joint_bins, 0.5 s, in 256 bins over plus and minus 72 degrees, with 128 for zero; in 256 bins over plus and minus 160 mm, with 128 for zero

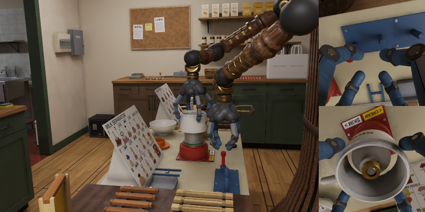R joints 15 58 -93 97 58 -92 58, 552 105 996, -1 -1 -100, 91 40 -1, 131, tips 0 -74 179, 75 -1 179, 0 76 179, -75 -1 179. L joints 80 78 -133 127 52 -65 6, 396 364 932, -1 0 -100, -59 81 0, 46, tips 0 33 179, 33 0 179, 0 -33 179, -33 0 178. Torso joints 554. Base. Camera 382 1612 1337, 22 -96 -19, -98 -22 -3

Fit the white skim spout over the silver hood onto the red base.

128 122 126 122 122 133 124 151 128 128 128 128 128 128 128 128 128 128 128 128 128 128 128 128 128 128 128 60 128 128 128 128 128 128 128 128 128 128 128 128 127 128 128 128
